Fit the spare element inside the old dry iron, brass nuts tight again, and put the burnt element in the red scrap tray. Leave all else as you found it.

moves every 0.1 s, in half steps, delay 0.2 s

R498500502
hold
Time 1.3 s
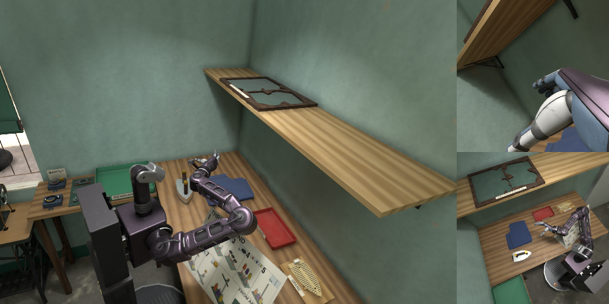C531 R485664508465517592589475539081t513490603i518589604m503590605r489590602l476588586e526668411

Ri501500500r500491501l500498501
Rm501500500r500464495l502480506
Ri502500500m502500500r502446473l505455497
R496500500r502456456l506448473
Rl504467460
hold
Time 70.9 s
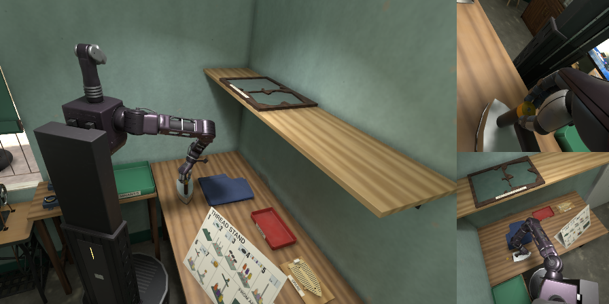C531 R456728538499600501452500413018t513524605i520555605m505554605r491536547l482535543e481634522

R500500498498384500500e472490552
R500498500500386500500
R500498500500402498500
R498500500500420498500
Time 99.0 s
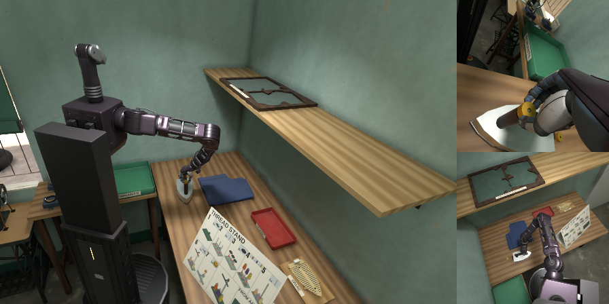C531 R456727538500600500400500499018t513524604i520554605m505554605r492535548l482534544e488631504

R496500500498386498500
R496500500498386498500
R496500500500388498500
R496500500500388500500
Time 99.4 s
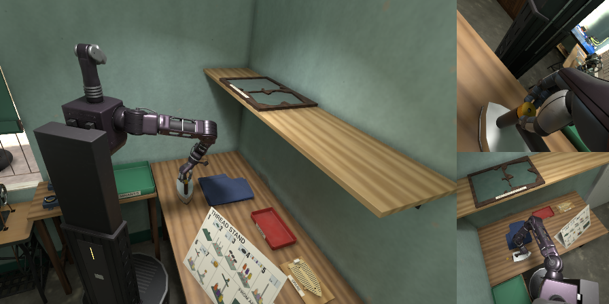C531 R456727538500600500430500429018t513524604i520554605m505554605r492536547l482535543e483633518

R496498500500388500500t499512496m501495498
R496500500500384500500e469490558
R496500500500386500500
R496500500500394498500
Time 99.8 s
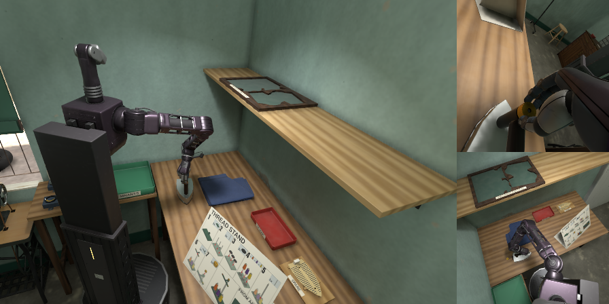C531 R456727538500600500500500400018t512524604i520554605m505555605r492536547l482535543e477633529

R496500500500410498500
R498498500500434500500e484494522
R498498500500468500500
hold
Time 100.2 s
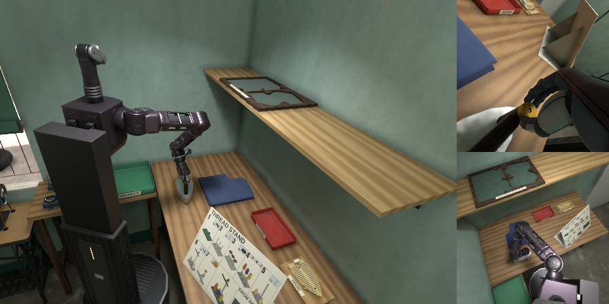C531 R456727538500600500564500423018t512524604i520554605m506555605r492536547l482535543e473631536

hold
R498500498500506500500t501509498i499495499m500495499
R498500498500514500500t500503500i500498500m500498500
R498500498500534500500t500499500i500501500m500501500
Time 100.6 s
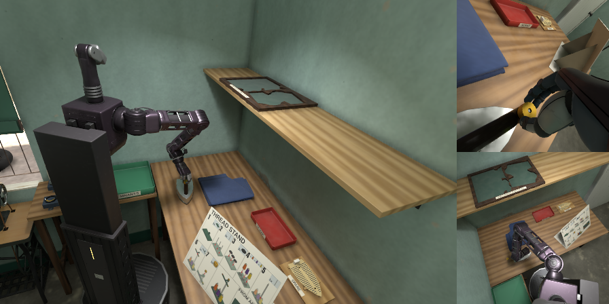C531 R456727538500600500570500428018t511524604i520554605m506555605r492536547l482535543e473631536

R498500498500556500500t500497500i500503500m500503500
R498500498500582500500t500496500i500505500m500505500
R498500498500600500500m500504500
R498498498500610500500t501498500i500503500r500500501l500500501
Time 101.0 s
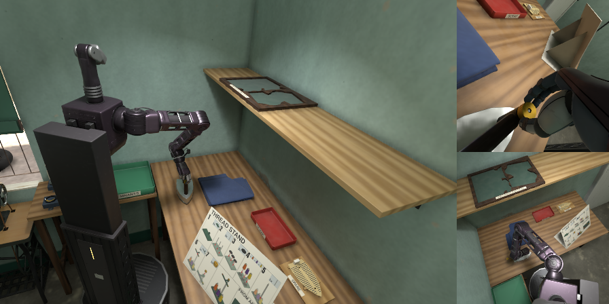C531 R456727538500600500547500412023t511521604i520556605m506557605r492536547l482535543e475632533

R498498498500612500500t501498500i500502500l500499503e527502455
R498498500500612500500r500499505l501497504
R498500500500612500500t501499500r500499503l500499503
R498498498500612500500
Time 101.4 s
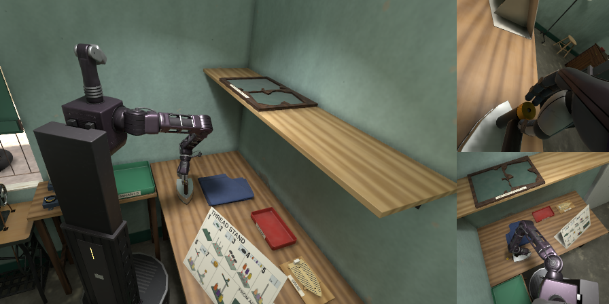C531 R456727538500600500475500403029t512519604i520560605m506561605r492536548l481534544e480633525

R498498498502612500500r500500502l500500501
R498498498502610500500l501500501
R498500498502612500500
R498500498500612502500r500500502l500500501
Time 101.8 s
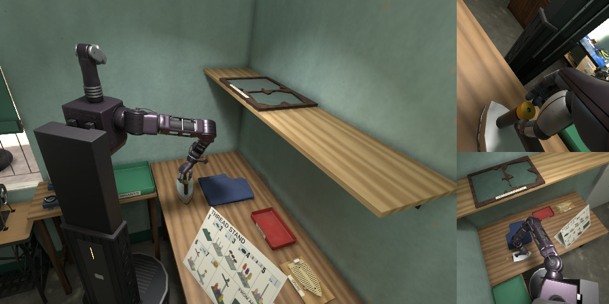C531 R456727538501600500414500448030t512518604i520560605m506561605r492535552l482533547e486633510

R498498498500612502500l500500501
R496498498500612500500r500500502l500500501
R496498498502612500500l500500501
R494498499502612500500r500499501l500500501
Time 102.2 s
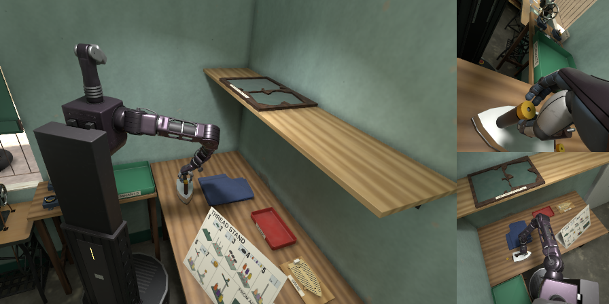C531 R456727538500600499403500523030t512518604i520560605m506561605r492534554l482533548e489630495

R496498498502612500500
R494496501502610500500e499500476
R494496501500610500500l501500501
R498498498498612498500
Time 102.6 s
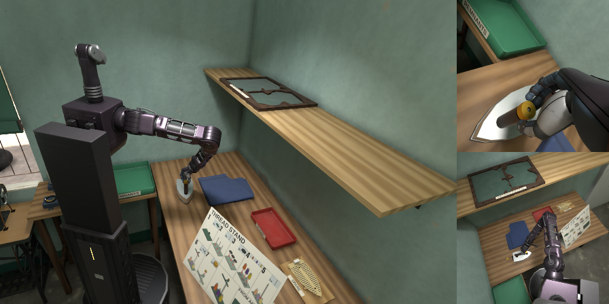C531 R456727538500600500447500585030t512518604i520560605m506561605r492534555l482533549e490628488

R498500500500610498500
R498500502502598498500
R498500502502580498500
R498498502500548498500
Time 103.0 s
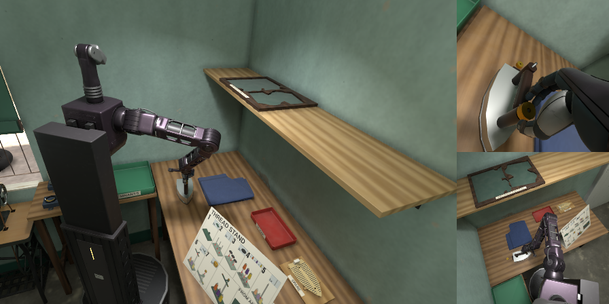C531 R456727538500600500519501598030t512518604i520560605m506561605r492534555l482533550e489634490

Re498506516
hold
R498500502
hold
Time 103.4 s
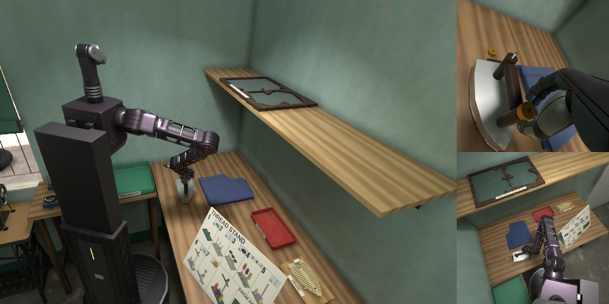C531 R456727538500600500547500588030t512518604i520560605m506561605r492534555l482533550e488636493

Rt500504500i500494500m500495500
hold
Ri500494500m500495500
Rt500503501i500494500m500495500
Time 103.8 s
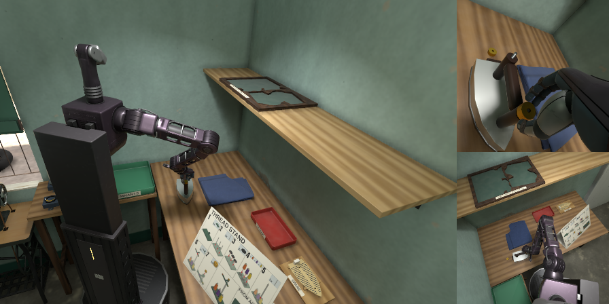C531 R456727538500600500546500589024t512521604i520556606m506557605r492534555l482533550e488636493

Rt500503501i499499500m500495500
Rt500502499i499497499m500498499
Rt501508497i499495498m499497498r500500498l500500499
Rt501511497i499493498m499495498l500500498
R498500500500486500500t501508498i499495498m499496498r500500497
R498498500500462500500l500500498
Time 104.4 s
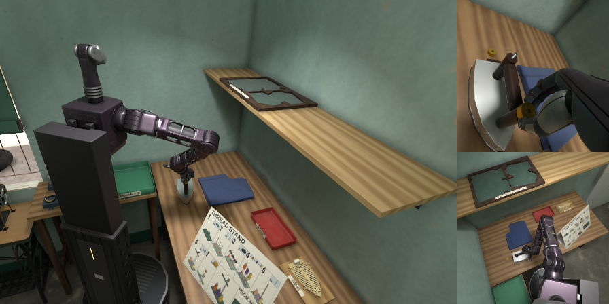C531 R456727538500600500546500589020t512522604i520554606m505555605r492534555l482533550e488636493

R498498500500434500500t501508498r500500498l500500498
R498498500500408500500r500500498
R498498500500392500500r500500498l501500498
R498498500500386502500t500509498i499495499r500500498
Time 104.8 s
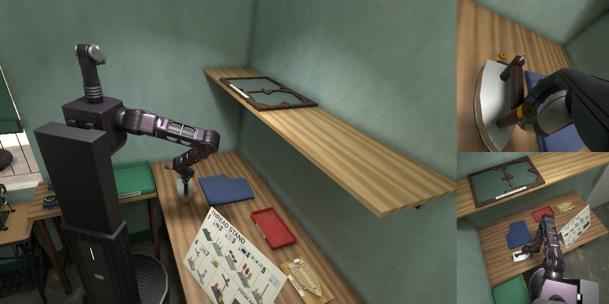C531 R456727538500600500517500599019t513523604i520554605m505554605r492533552l482533547e489632488

R498498502500386502500t499511497i499494499m501496499r500500498l500501498
R498498502500386502500i499493499r500501498l500500498e502490530
R498498502500386500500t499512497i499492498m500494498l500500498
R498500500498384500500l500501499
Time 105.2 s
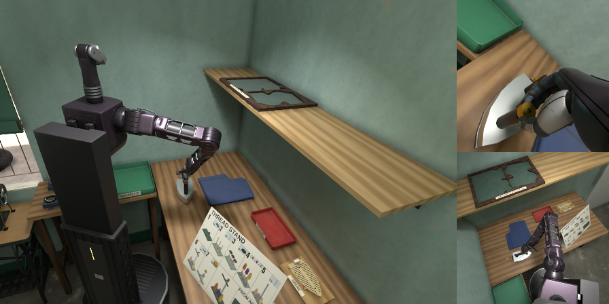C531 R456727538500600500443500583019t513523604i520554605m505554605r492533549l482534545e490628489

R498500502498386500500r499501499l500501499
R498498502500386500500
R498500502500386500500
R498500502500386500500
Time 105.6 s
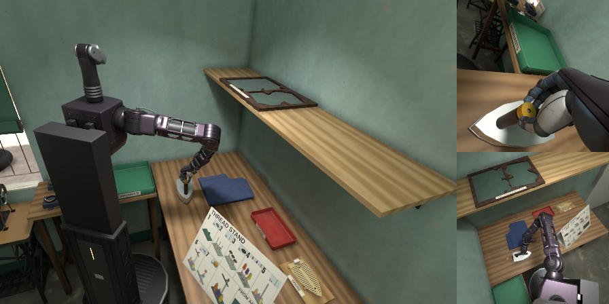C531 R456727538500600500402500518018t513523604i520553605m505554605r492535548l482535543e488630501

R496500502500386498500r500501499
R496500502500386498500
R496500502500384498500
R496500502500386500500
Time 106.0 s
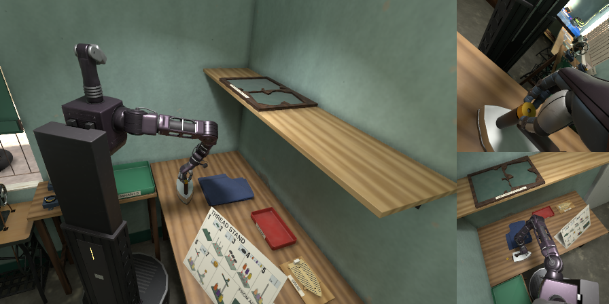C531 R456727538500600501417500444018t512523604i520554605m505554605r491535547l482535543e484632515

R496500502500386500500
R496500502500386498500
R496500500500386498500
R496500500500384500500t500510497i499493498e472488550
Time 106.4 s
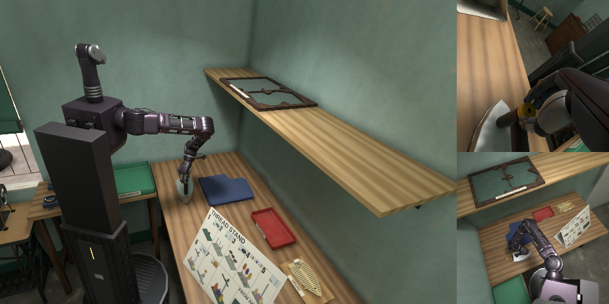C531 R456727538499600500480500402018t512524604i520553605m505554605r491536547l482535543e479632527

R496500500500394500500t500512497
R496500500500408500500
R496500500500436498500
R496500500500468500500
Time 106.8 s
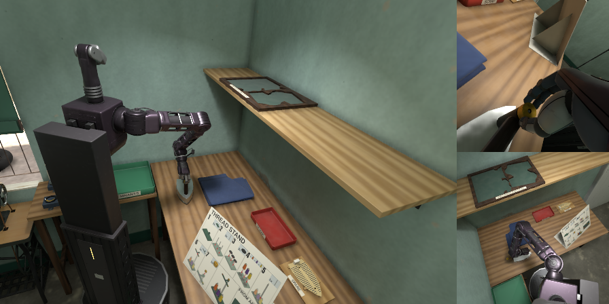C531 R456727538500600500553500415018t511523604i520553605m505554605r491536547l482535543e474631535

R496500500500490500500t501510497i499494498m501495498
Rt501508498i499495499m501496499
hold
R496498500t501509498
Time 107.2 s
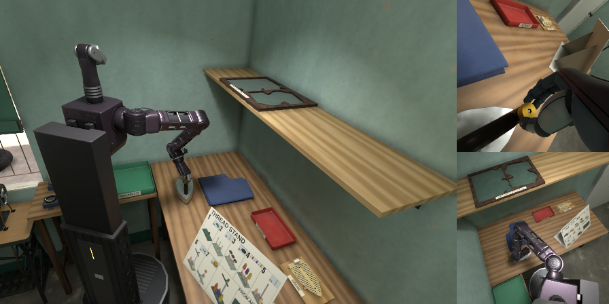C531 R456727538500600500570500429018t511523604i520553605m505555605r491536547l482535543e473631536

R498494500t502510497i499494498m500494498
R498490498t502511497i499493498m499493498
R498488498t502512497
R498486500
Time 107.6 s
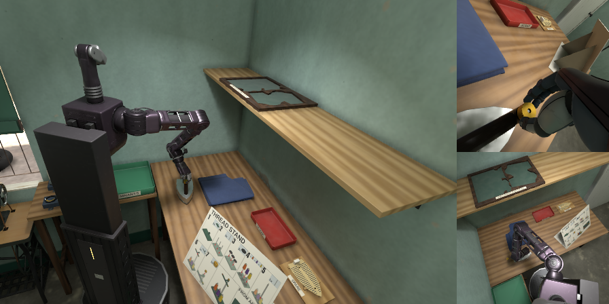C531 R456726538500600500570500429018t511523604i521553606m506555605r491536547l482535543e473630536

R498486500t501508498i499495498m500496498
R498486500
Rt501509498m500495498
R498496498t501511497i498494498
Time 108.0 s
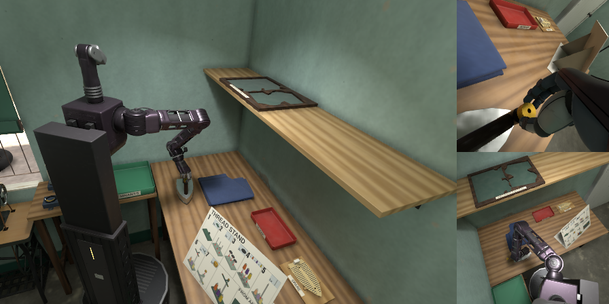C531 R456723539500600500570500429018t512523604i521553605m505554605r491536547l482535543e474628536

R498498498t502512497m500494498
Rt502513496i499493498
hold
R496496498500508500500
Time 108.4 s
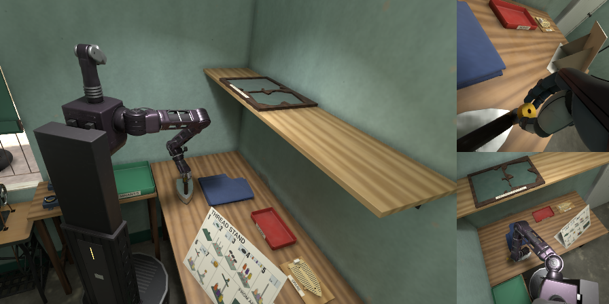C531 R456723538500600500570500429018t512523604i520553605m505554605r491536547l482535543e474628535

R493492495500524500500
R489488489500548500500
R484484482500570500500
R479484476500584500500t501508498i498495499m500496499
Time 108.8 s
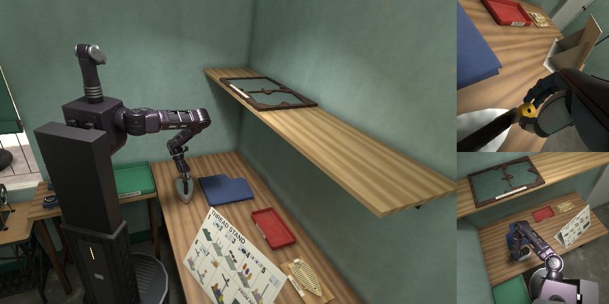C531 R456722538500600500562500422018t512523604i521553605m505554605r491536547l482535543e475628535

R477486473500594500500e525498459
R474496471500598500500t501510497m500495498
R475504473500598500500t501511497i499493498m500494498
R477516475500598500500t501512497i499492498e530522428
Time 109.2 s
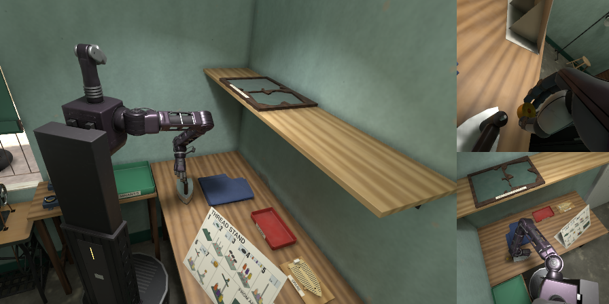C531 R451719533500600500500500400019t512523604i520554606m505554606r491536547l482535543e480628526

R480524480500596500500e525530425
R484532482500596500500e521530423
R488534485500596500500t501513497
R488534485500596500500
